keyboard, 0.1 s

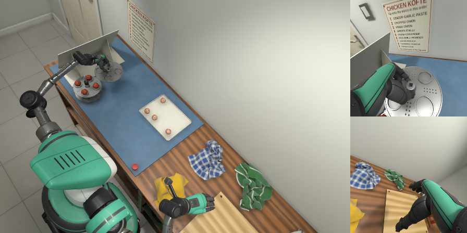R 237 1050 202, 23 97 6, 93 -24 28, 96, tips 15 -12 123, 21 106 124, 4 106 125, -13 107 122, -28 104 102. L -271 1166 1015, 42 90 -7, -19 1 -98, 12, tips 14 -28 124, 15 -65 125, 6 -45 63, -10 -42 56, -22 -42 51. Base. Camera 1354, 11 85 51, 99 -13 0

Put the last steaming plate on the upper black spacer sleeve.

L> a19 r13 s11 e2 x12
